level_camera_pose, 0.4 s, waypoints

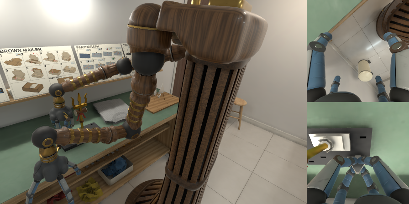R -504 709 908, -1 100 4, -100 -1 -2, 7, tips 0 -14 177, 13 -2 177, -1 12 178, -13 1 177. L -361 724 516, 0 100 0, 56 0 83, 195, tips 0 110 179, 110 0 179, 0 -110 179, -110 0 179. Base. Camera 791, 4 45 89, 100 -10 0
R374677477499600504400499498007t500500500i500500500m500500500r500500500 L410681379500600500556500583195t500500500i500500500m500500500r500500500 B500500500

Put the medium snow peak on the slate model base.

R374679477499600504400499498000t498510495i489511494m509483489r515490490
